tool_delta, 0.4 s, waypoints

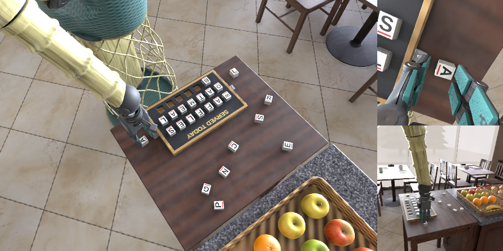R -204 840 406, 1 100 0, -74 1 -67, 41. Base. Camera 1768, -4 89 46, 100 4 0

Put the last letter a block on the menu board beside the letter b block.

R502507506499500503500 B500500500
